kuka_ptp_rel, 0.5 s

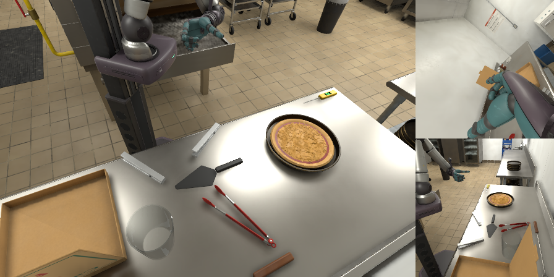R joints -55 20 -31 130 113 -98 55, 362 -99 436, 61 -79 5, -79 -61 5, 81, tips 15 -12 123, 17 106 124, 4 62 110, -12 63 114, -26 78 109. Torso joints 841. Camera 594 -727 772, -19 60 -78, 94 34 3

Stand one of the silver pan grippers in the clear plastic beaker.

GRIP(70.7)
SET_index({index_x -0.1, index_y -1.7, index_z -0.2})
SET_middle({middle_x 0.0, middle_y -2.2, middle_z -12.8})
SET_ring({ring_x 0.4, ring_y -0.8, ring_z -23.1})
SET_little({little_x 0.6, little_y -10.5, little_z -38.3})
